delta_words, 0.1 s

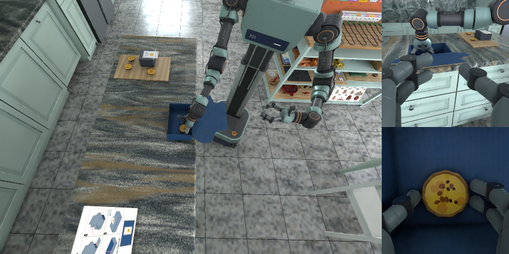R -10 1003 498, -31 95 1, 2 0 100, 61, tips 0 -40 145, 12 38 146, -12 38 146. L 428 781 498, -95 10 28, 28 2 96, 32, tips 0 25 145, 12 -24 146, -12 -24 147. Base. Camera 1910, 3 89 45, 100 -3 0

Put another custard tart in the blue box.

R left 1 up 18 away 1 open 9t500493500i500508500m500508500 L right 0 close 1t500500500i500500500m500501499 B500500500
